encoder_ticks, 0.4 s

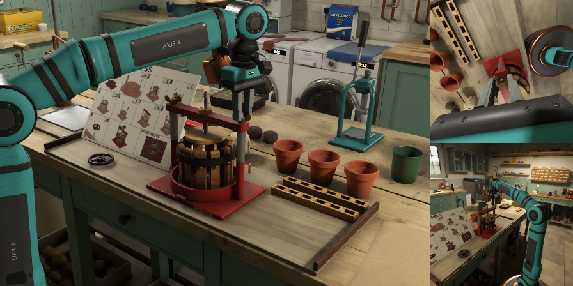R joints 3 -2 82 -1 100 -108, 622 -31 262, -1 -1 -100, -97 -26 2, 26. Camera 15 -969 660, 45 80 -39, 87 -49 0
2080,2029,2986,2038,3183,819,26

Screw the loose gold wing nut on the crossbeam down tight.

2081,2029,2985,2039,3184,1208,26
